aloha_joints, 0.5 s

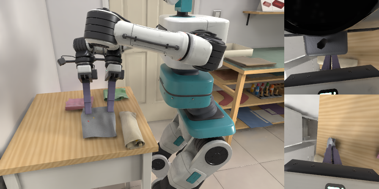R joints 73 8 -71 85 -97 79 64, 441 127 882, -6 47 -88, 13 -87 -47, 5. L joints 105 10 -108 110 98 -100 108, 358 117 882, 9 49 -87, 21 -86 -46, 4. Torso joints 304. Base. Camera 292 841 1270, -7 -91 -41, -100 8 0
[1.834, 0.172, -1.885, 1.929, 1.702, -1.753, 1.877, 0.04, 1.274, 0.140, -1.244, 1.486, -1.691, 1.372, 1.117, 0.04, 0.304, 0.000, 0.000, 0.000]

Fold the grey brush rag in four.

[1.816, -0.018, -1.973, 1.743, 1.748, -1.717, 1.869, 0.05, 1.180, 0.277, -1.223, 1.563, -1.680, 1.302, 1.027, 0.05, 0.304, 0.000, 0.000, 0.000]
